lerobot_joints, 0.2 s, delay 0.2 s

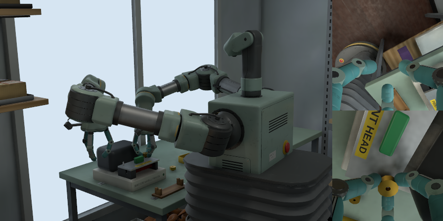R joints 106 23 -114 85 -100 86 -136, 560 -119 104, 3 1 -100, 98 -20 3, 22, tips 0 -18 146, 17 10 146, -17 10 146. L joints 111 40 -103 97 -109 108 15, 510 216 196, 0 0 -100, 99 -11 0, 36, tips 0 26 147, 22 -13 146, -22 -13 147. Torso joints 305. Base. Camera -576 1279 658, 58 -79 -20, -81 -59 -3
{"right_j1.pos": 105.6, "right_j2.pos": 22.7, "right_j3.pos": -114.0, "right_j4.pos": 85.5, "right_j5.pos": -100.2, "right_j6.pos": 86.3, "right_j7.pos": -135.7, "right_grip.pos": 16, "right_thumb_x.pos": 0.0, "right_thumb_y.pos": -18.4, "right_thumb_z.pos": 145.7, "right_index_x.pos": 16.5, "right_index_y.pos": 9.7, "right_index_z.pos": 145.9, "right_middle_x.pos": -16.7, "right_middle_y.pos": 10.1, "right_middle_z.pos": 145.8, "left_j1.pos": 110.9, "left_j2.pos": 39.8, "left_j3.pos": -102.6, "left_j4.pos": 96.8, "left_j5.pos": -108.6, "left_j6.pos": 108.1, "left_j7.pos": 14.5, "left_grip.pos": 25, "left_thumb_x.pos": 0.0, "left_thumb_y.pos": 26.0, "left_thumb_z.pos": 146.6, "left_index_x.pos": 22.0, "left_index_y.pos": -13.0, "left_index_z.pos": 146.2, "left_middle_x.pos": -22.4, "left_middle_y.pos": -13.1, "left_middle_z.pos": 146.9, "t1.pos": 305.5, "forward.pos": 0.0, "left.pos": 0.0, "turn_left.pos": 0.0}

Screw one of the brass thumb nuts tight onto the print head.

{"right_j1.pos": 102.1, "right_j2.pos": 28.9, "right_j3.pos": -106.9, "right_j4.pos": 97.3, "right_j5.pos": -115.0, "right_j6.pos": 84.1, "right_j7.pos": -66.3, "right_grip.pos": 5, "right_thumb_x.pos": 0.0, "right_thumb_y.pos": -10.3, "right_thumb_z.pos": 142.1, "right_index_x.pos": 6.4, "right_index_y.pos": 3.7, "right_index_z.pos": 140.8, "right_middle_x.pos": -5.8, "right_middle_y.pos": 3.3, "right_middle_z.pos": 140.5, "left_j1.pos": 111.0, "left_j2.pos": 39.7, "left_j3.pos": -102.6, "left_j4.pos": 96.7, "left_j5.pos": -108.6, "left_j6.pos": 108.1, "left_j7.pos": 14.5, "left_grip.pos": 25, "left_thumb_x.pos": 0.0, "left_thumb_y.pos": 25.9, "left_thumb_z.pos": 146.6, "left_index_x.pos": 22.1, "left_index_y.pos": -12.9, "left_index_z.pos": 146.2, "left_middle_x.pos": -22.7, "left_middle_y.pos": -13.3, "left_middle_z.pos": 147.0, "t1.pos": 305.0, "forward.pos": 0.0, "left.pos": -0.1, "turn_left.pos": 0.0}
